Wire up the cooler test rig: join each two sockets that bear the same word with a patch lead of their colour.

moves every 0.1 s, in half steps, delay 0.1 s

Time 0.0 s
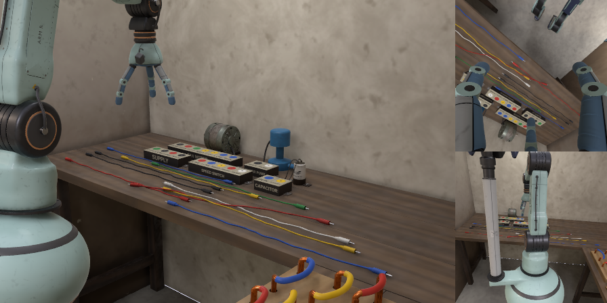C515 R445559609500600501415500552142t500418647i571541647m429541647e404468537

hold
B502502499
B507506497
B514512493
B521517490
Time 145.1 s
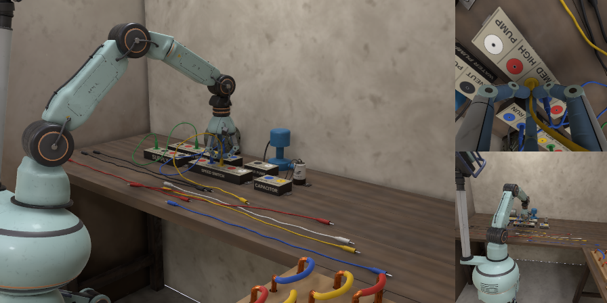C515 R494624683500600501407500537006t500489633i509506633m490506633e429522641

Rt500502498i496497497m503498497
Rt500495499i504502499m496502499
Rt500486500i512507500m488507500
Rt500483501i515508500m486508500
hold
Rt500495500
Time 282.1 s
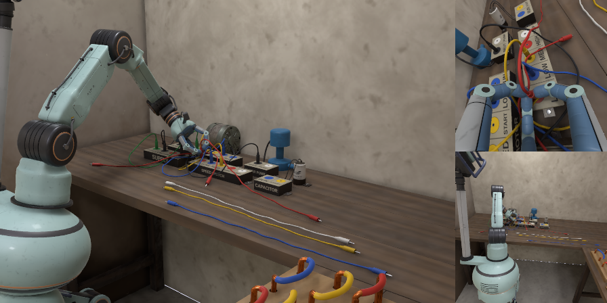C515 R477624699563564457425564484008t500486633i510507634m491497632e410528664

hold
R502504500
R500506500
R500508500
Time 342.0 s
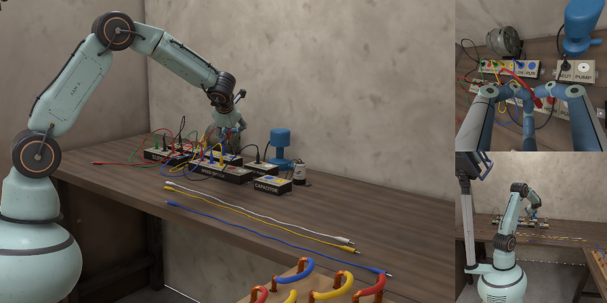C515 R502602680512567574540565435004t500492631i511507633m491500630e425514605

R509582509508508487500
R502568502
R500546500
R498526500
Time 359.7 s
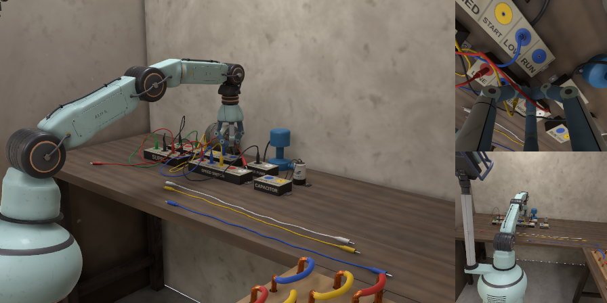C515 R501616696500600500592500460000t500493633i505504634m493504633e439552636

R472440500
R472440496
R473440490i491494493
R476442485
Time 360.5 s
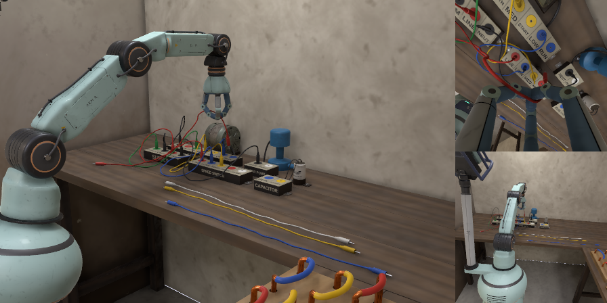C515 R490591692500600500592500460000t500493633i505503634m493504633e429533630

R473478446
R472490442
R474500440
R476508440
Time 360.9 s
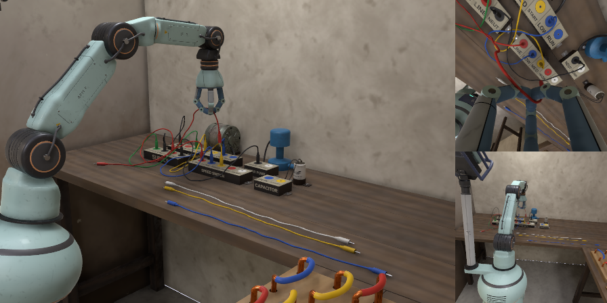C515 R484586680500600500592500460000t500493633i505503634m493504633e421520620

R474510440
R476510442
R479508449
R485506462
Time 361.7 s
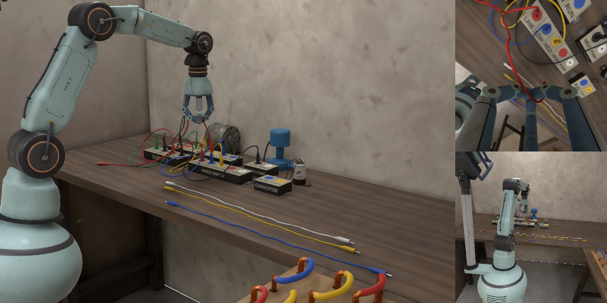C515 R477589662500600500592500460000t500493633i504503634m493504633e411508608

hold
hold
hold
hold
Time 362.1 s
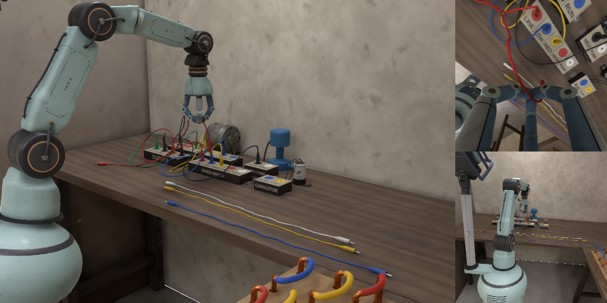C515 R477588662500600500592500460000t500493633i504503634m493504633e411508608

hold
hold
hold
hold
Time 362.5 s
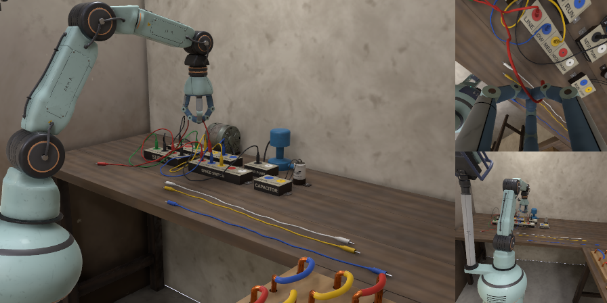C515 R477588662500600500592500460000t500493633i504503634m493504633e411508608

hold
hold
R500502498
R503514490
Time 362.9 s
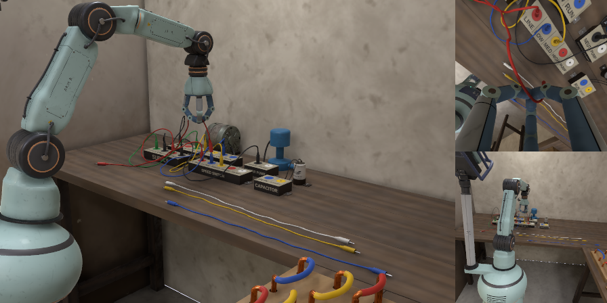C515 R477588662500600500592500460000t500493633i504503634m493504633e411508608

R507528481
R508536473
R508540471
R508540471
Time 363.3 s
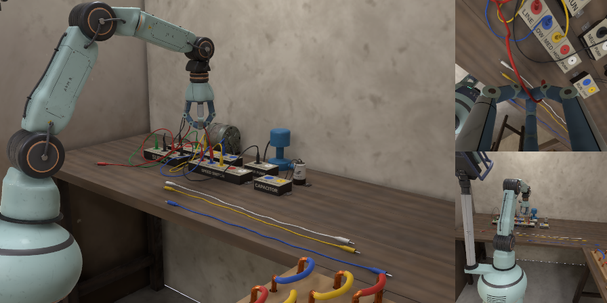C515 R478594658500600500592501460000t500493633i504503634m493504633e411508607

R508540471
R508542475
R505544480
R500548488
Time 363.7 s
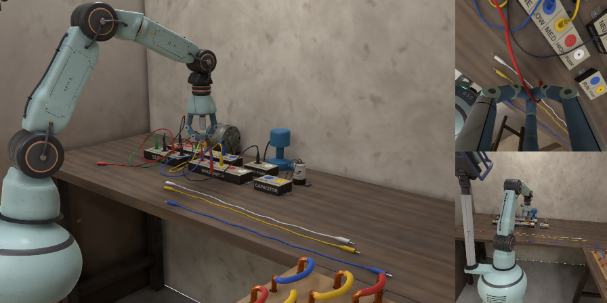C515 R480603652500600500592500460000t500493633i504503634m493504633e413508607

R495550495
R491546505
R488546511
R484546516
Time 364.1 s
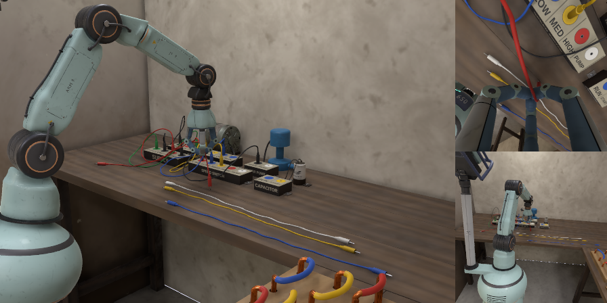C515 R479613651500600500592500460000t500493633i505503634m493504633e415510608

R479544519
R477538521
R475538521
R475538523
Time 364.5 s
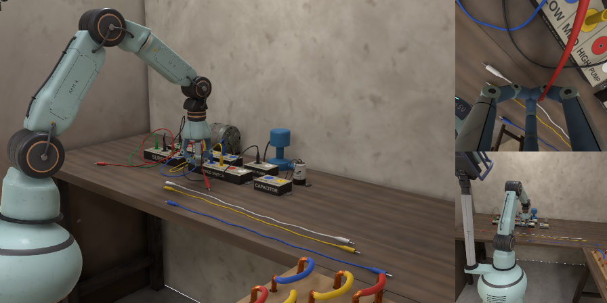C515 R475623655500600500591500460000t500493633i505503634m493504633e417512611

R475536523
R477532521500498500500
R481528518
R488516511
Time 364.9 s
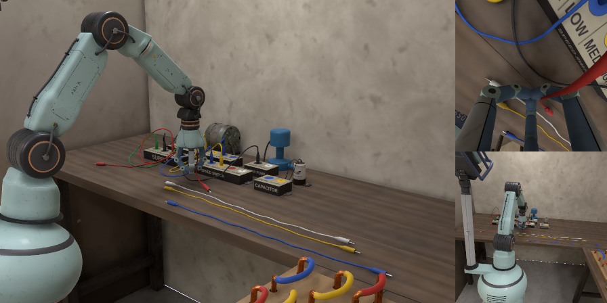C515 R469631659500600500592500460000t500493633i505503634m493504633e417514615

hold
hold
hold
hold
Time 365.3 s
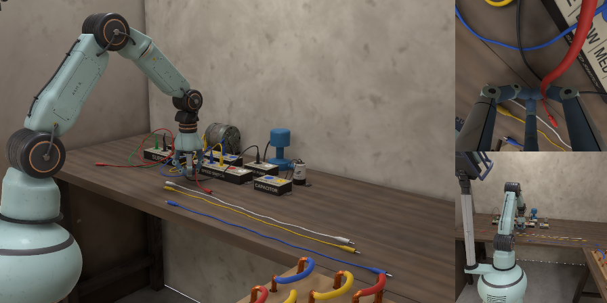C515 R468633661500600500592500460000t500493633i505503634m493504633e418515616

Rt500507496i492495493m509495494
Rt500498502i500499500m501500501
Rt500476511i521511510m481511510
Rt500463513i537521512m464521513
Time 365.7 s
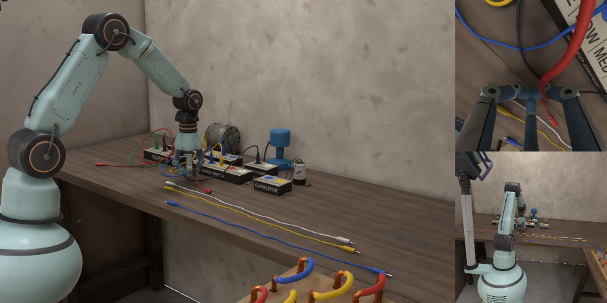C515 R468633661500600500592500460000t500493634i505504634m493504634e418515616

Rt500461509i537521510m465521510
hold
hold
hold
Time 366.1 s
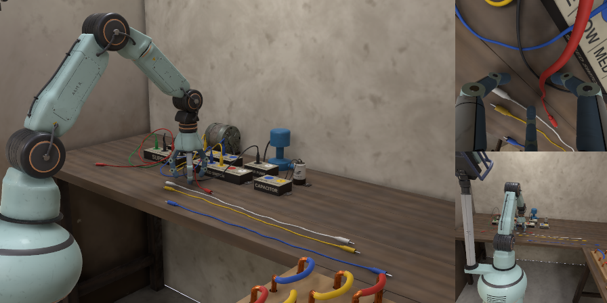C515 R468633661500600500592500460082t500451647i542524647m458525647e418515616

hold
Rt500499500m499500500
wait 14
R500498500
R500494500
R500492500
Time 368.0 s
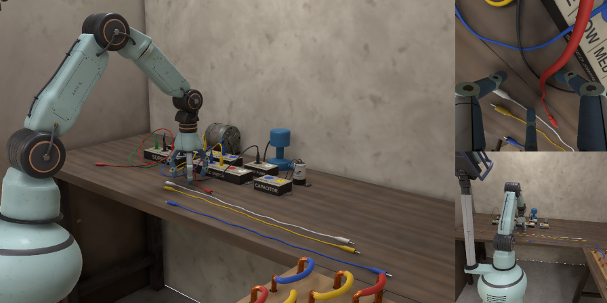C515 R468633661500600500592500460089t500447647i546526647m455526647e418515616

R500486500
R500476500
R500462500
R500452500
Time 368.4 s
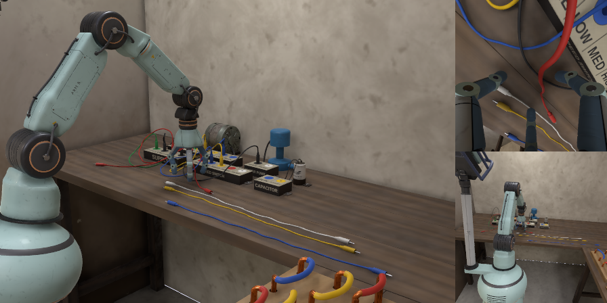C515 R468629661500600500592500460089t500447647i546526647m455526647e416513615

R500442500
R500436500
R500440500
R500452500
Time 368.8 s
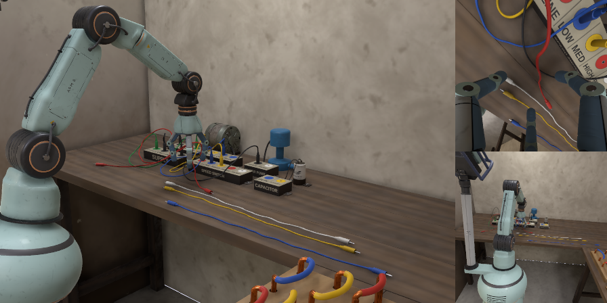C515 R468617661500600500592500460089t500447647i546526647m454526647e412510611

R500474500
R500490500
hold
hold
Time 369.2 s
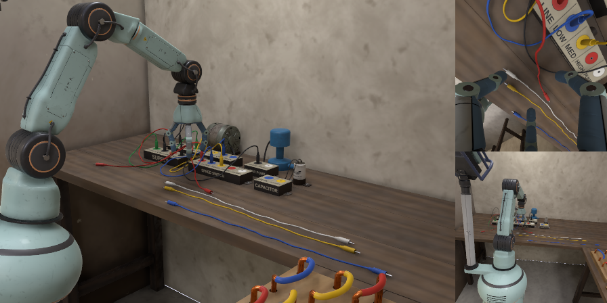C515 R468610661500600500592500460089t500447647i546526647m454526647e410508609

R508478487t500505500i496498500m504498500
R516460470498502498500t500512496i490494496m510494496
R527472447497502495500t500512496i490494496m510494496
R536502432493500495500t500511492i490494491m510494491
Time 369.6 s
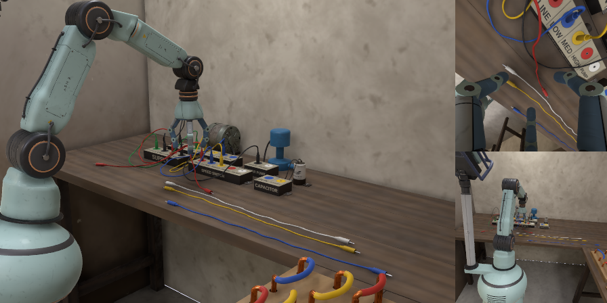C515 R470606658500600500592499460079t500453646i542524646m459524646e409507607

R540534427491500495500t500511490i488494489m512493489
R538556431491500495500t500512491i490494491m510494491
R533560440493500495500i491495495m509495495
R525558447495500495500i492495498m508496498
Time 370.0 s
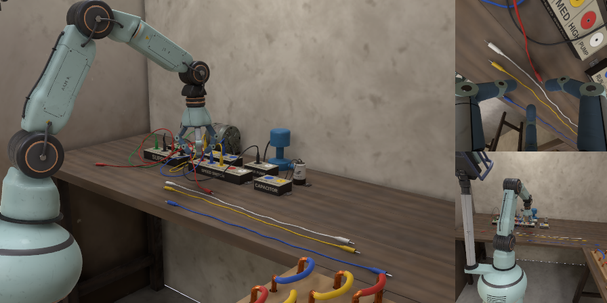C515 R478611642504600494591494460046t500469635i527516634m473515634e411507605

R520550460t500502499i495497499m505497499
R513538476t500503499i497498500m503498500
R506522489t500505500
Rt500500499i496498498m504498498
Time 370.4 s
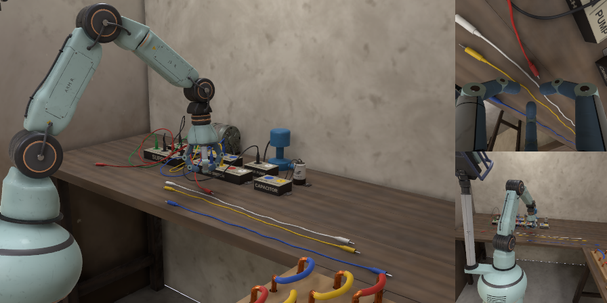C515 R483622634506600492591491460032t500474633i520511633m480512632e416509605

Rt500503500i499500500m501500500
Rt500503499i495497498m504497498
Rt500502501i501501501m499501501
hold
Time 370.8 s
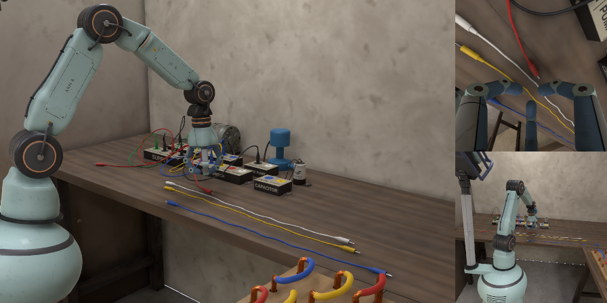C515 R483623633506599492591491460026t500478632i517510632m483510632e416509605

hold
hold
Rm499500500
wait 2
R500526512
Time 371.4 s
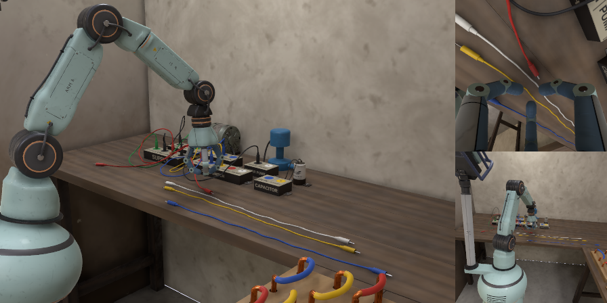C515 R483623633506599492591491460028t500478633i519511633m481511632e416509605

R501552524498498500500
R500564526
R499560520
R498548512
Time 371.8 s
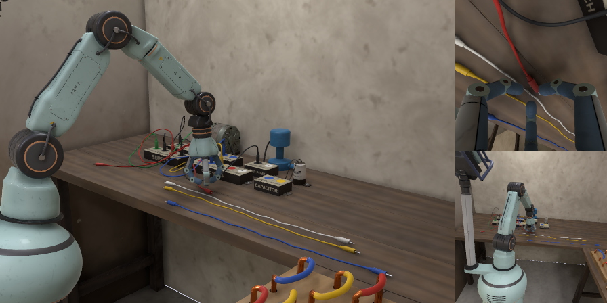C515 R483634638506599491592491461028t500478633i519511633m481511632e421514610

R499534504
R500518500
hold
Rt500499501
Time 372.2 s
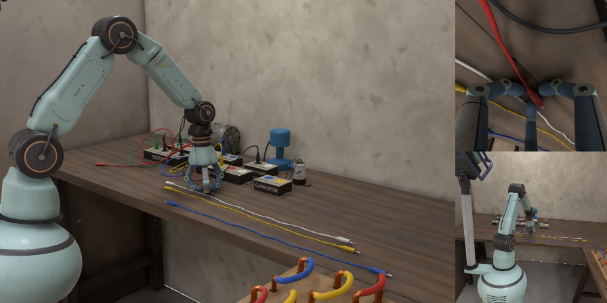C515 R482639639506599491592491461027t500479631i519511633m481511632e424517612

hold
Rt500499502
hold
Ri501500500
Rt500498503
Rt500503502i496497500m504498500
hold
Rt500503501m504498500
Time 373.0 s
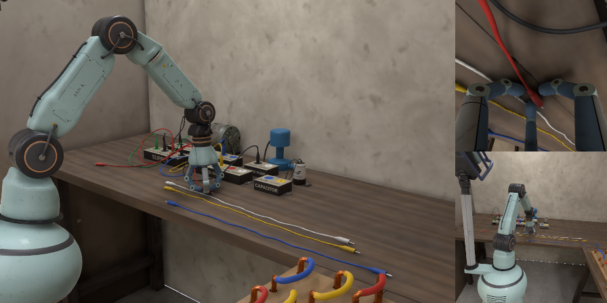C515 R482639639506599491592491461026t500479632i518511633m482511632e424517612

Rt500503501i496498500m504497500
Ri496498500m504497500
Rt500503501i498499500m501500500
Rt500503501i501501500m499501500
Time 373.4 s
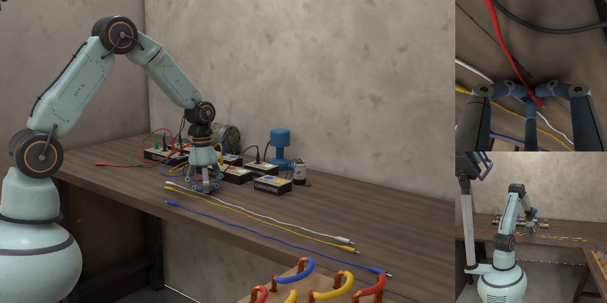C515 R482639639506599491592491461016t500484632i514508633m486508633e424517612

Rt500501501i501501500
Rt500500499i495497497m507497496
Rt500503497i489494493m511494493
Rt500506496i486492491m514493491
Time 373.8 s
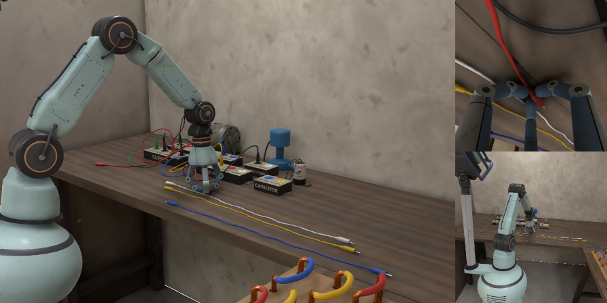C515 R482640639506599491592491461014t500486631i514508632m486508632e424517612

hold
Rt500506497
Rt500506497m511497493
hold
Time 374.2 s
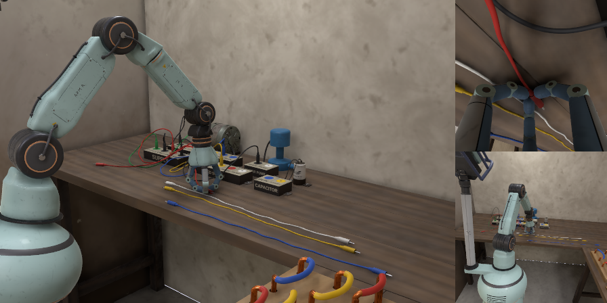C515 R483640639506599491592491461008t500488630i512507631m489502630e424517612

Rt500506497
Ri487492492m511499494
R500496500
R500490500
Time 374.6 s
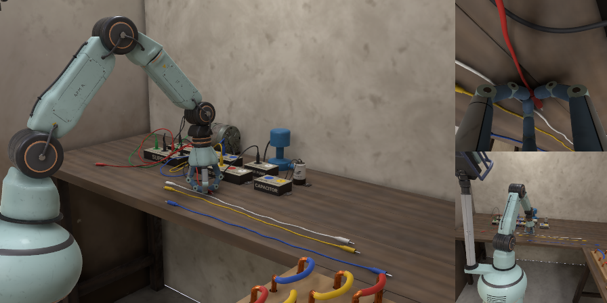C515 R483640639506599491592491461007t500489630i511508631m490501630e424517612

R502484500t500506497m512499493
R500482500i487491491
R500480500
R500478500m512499493
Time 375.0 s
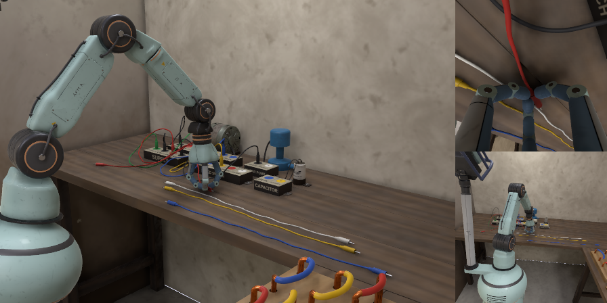C515 R483637639506599491592491461006t500490630i511508632m490500631e423516611

R500480500i486490491
R500486500t500506496
R500492500i486490490
hold
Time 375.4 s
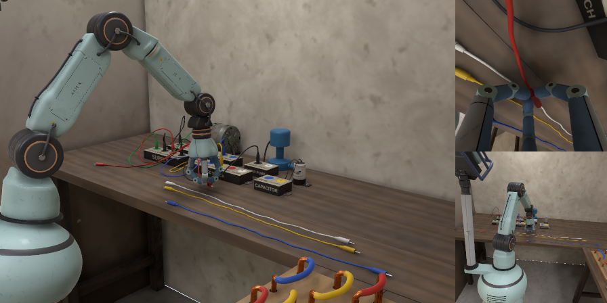C515 R483633639506599491592491461006t500490630i511508633m490500631e421514610

hold
R502478502
R503456506
R503436508505504505500
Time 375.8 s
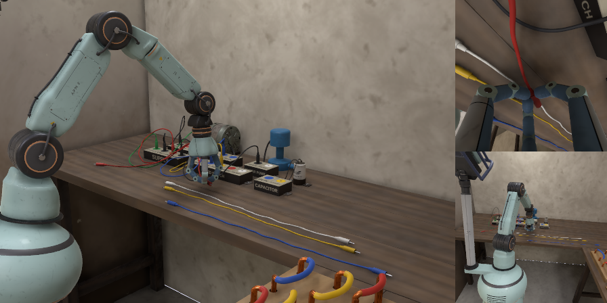C515 R483631639506599491592491461006t500490630i511508633m490500631e420513610

R505420509513510510500
R509406511522516515500
R512406518530520518500
R518412533535524521500
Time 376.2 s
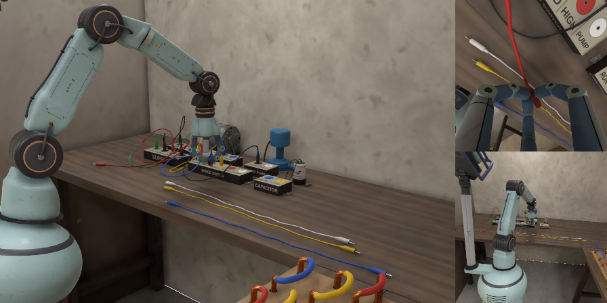C515 R484614641500600500589500454006t500490630i511508633m490500631e416509605

R526424548540526520500
R535450565544528518500
R542470578548530517500
R545490587549532513500
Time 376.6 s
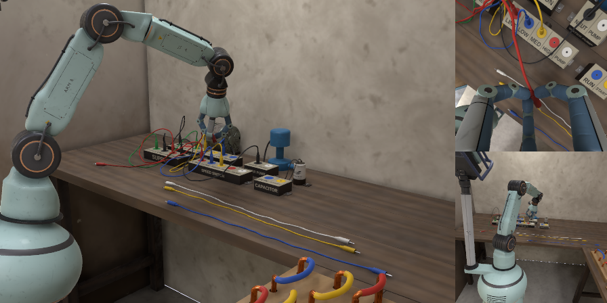C515 R489598652489595530577527442006t500490630i511508633m490500631e419510602

R544504589548532507500
R541518586546532504500
R537532582544532502500
R531558567540530500500
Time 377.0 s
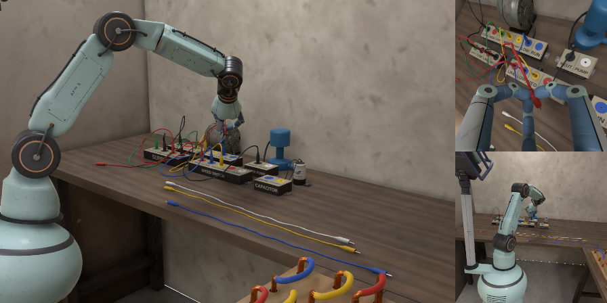C515 R498597672493578562560553440006t500490630i511508633m490500631e427515604

R522580545533526498500
R513586524520518499500
R505580509508510497500
R500562502
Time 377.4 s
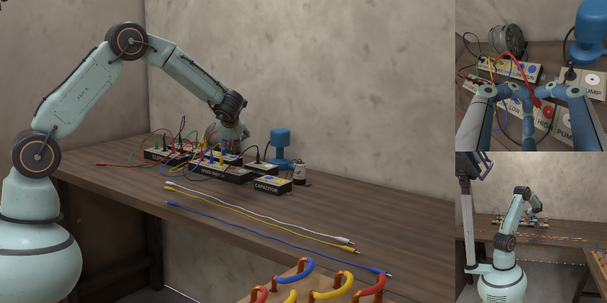C515 R504610683506561579550567445006t500490630i511508633m490500631e433522608

R498544500500502500500
R498524500
hold
hold
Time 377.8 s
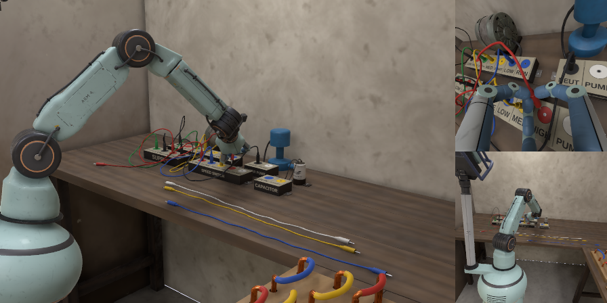C515 R504620683508560579549567444006t500490630i511508633m490500631e437526610

hold
hold
R501506494
R503512490502502498500
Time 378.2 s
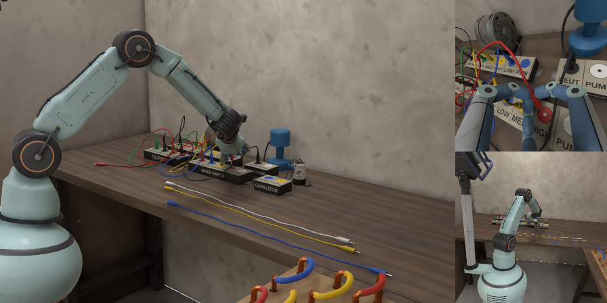C515 R504620683508560579549567444006t500490630i511508633m490500631e437526610

R503514496
R501510504500500500500
R503508510
R503508510
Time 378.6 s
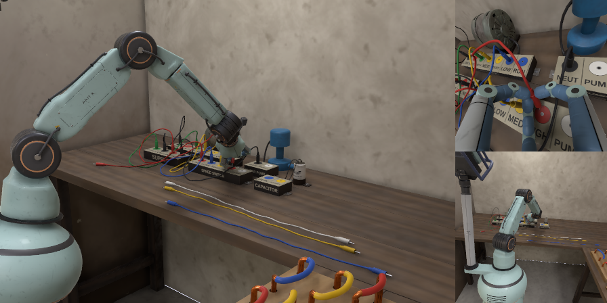C515 R504623683508560580549567444006t500490630i511508633m490500631e438527610

hold
hold
hold
hold
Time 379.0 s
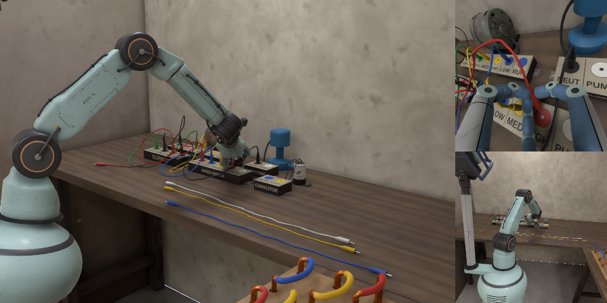C515 R504624684508560580549567444006t500490631i511508633m490499630e439528611

hold
R500500498
R501500494
R499500492
R499502492
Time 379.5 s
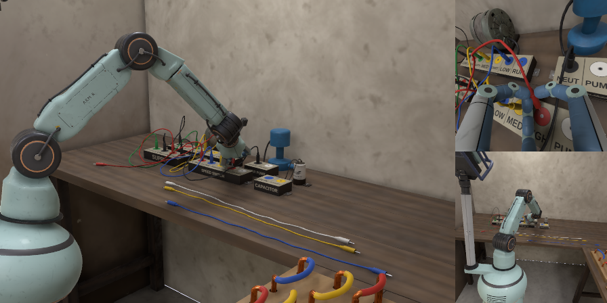C515 R504624683508560580549567444006t500490631i511508633m490499630e438528610

R499504492
R499504494
R499504496
R498504498
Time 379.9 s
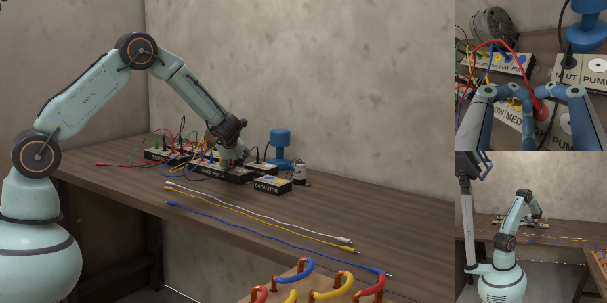C515 R504624682508560579549567444006t500490631i511508633m490499630e438527610

R499502496498502498500
R497498492497504495500
R496496487497504494500
R496498485495506493500
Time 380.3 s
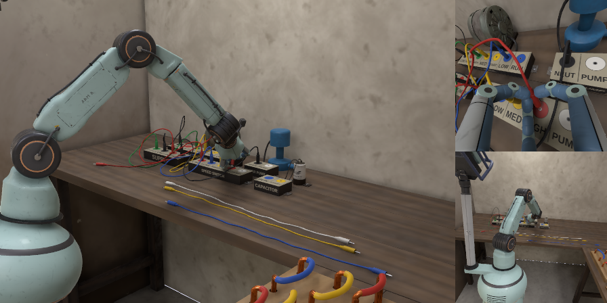C515 R504624680511561578550565442006t500490631i511508633m491498630e437526609

R496498483495506495500
R494500483496508497500
R496502483496508497500
R496504485496508497500
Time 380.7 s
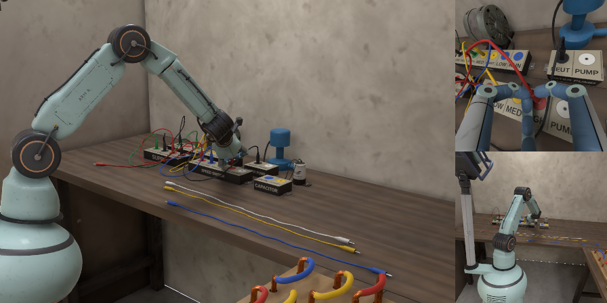C515 R503623677517563576549561438006t500490631i511508633m491498630e434523608

R497504490496506499500
R499504494
hold
hold
